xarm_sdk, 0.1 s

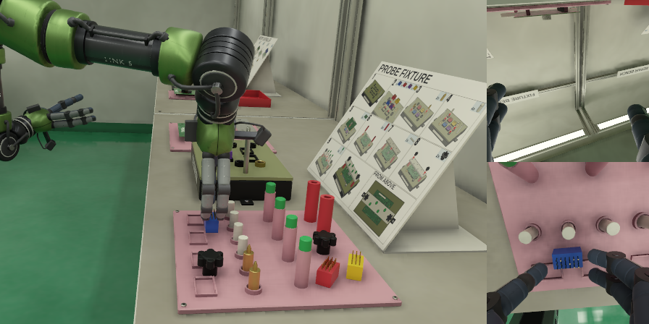R 436 -247 44, 0 0 -100, -1 -100 0, 43, tips 0 -31 146, 12 30 147, -12 30 147. L 148 365 79, 91 27 31, -32 94 14, 126, tips 0 75 145, 12 -74 147, -12 -74 147. Base. Camera 355 -961 325, 17 94 -28, 99 -16 6
right.set_servo_cartesian([435.7, -247.4, 44.0, 179.9, 0.1, -0.5])
right.set_gripper_position(292)
right.move_thumb(0.0, -30.8, 145.7)
right.move_index(11.5, 29.6, 146.7)
right.move_middle(-11.5, 29.6, 146.8)
left.set_servo_cartesian([147.6, 364.8, 79.2, 23.8, 70.5, 41.7])
left.set_gripper_position(850)
left.move_thumb(0.0, 75.1, 145.5)
left.move_index(11.5, -74.0, 146.6)
left.move_middle(-11.5, -74.0, 146.6)
base.move(0.0, 0.0, 0.0)

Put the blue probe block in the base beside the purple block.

right.set_servo_cartesian([436.5, -247.0, 27.6, 179.9, 0.0, -0.5])
right.move_thumb(0.0, -31.4, 145.7)
right.move_index(11.5, 30.2, 147.1)
right.move_middle(-11.5, 30.2, 146.8)
left.set_servo_cartesian([147.6, 364.7, 79.2, 23.9, 70.5, 41.8])
left.move_thumb(0.0, 75.2, 145.4)
left.move_index(11.5, -74.1, 146.5)
left.move_middle(-11.5, -74.1, 146.5)
